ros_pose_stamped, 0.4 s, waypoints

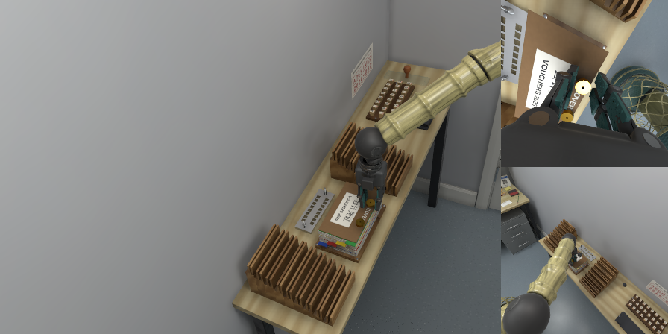R 740 -184 106, 0 1 -100, -99 -14 0, 32. Base. Camera 367 791 1317, 46 -55 -70, -85 -49 -17
pose: {position: {x: 0.7403, y: -0.1843, z: 0.1059}, orientation: {x: -0.753, y: 0.658, z: 0.005, w: 0.004}}
gripper: {position: 0.0321}
base: {forward: 0.0000, left: 0.0000, turn_left: 0.000}

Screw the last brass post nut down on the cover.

pose: {position: {x: 0.7416, y: -0.1812, z: 0.1047}, orientation: {x: -0.956, y: 0.294, z: 0.005, w: 0.001}}
